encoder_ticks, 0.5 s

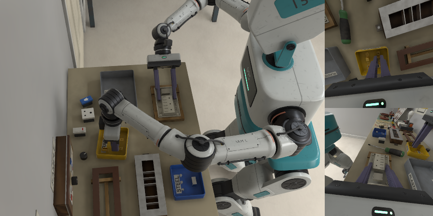R joints 74 61 -86 107 -44 52 -74, 405 -81 29, -9 85 -51, 99 11 0, 50. L joints 98 18 -96 57 -82 91 -144, 593 148 36, 0 0 -100, 5 100 0, 11. Torso joints 205. Base. Camera 510 872 1243, -6 -59 -80, -100 2 5
2888,2744,1069,3269,1544,2639,1206,50,3160,2257,953,2701,1120,3083,409,11,205,0,0,2048

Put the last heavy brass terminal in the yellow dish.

2902,2745,1068,3276,1531,2646,1229,50,3159,2261,924,2714,1133,3054,415,25,204,0,0,2048
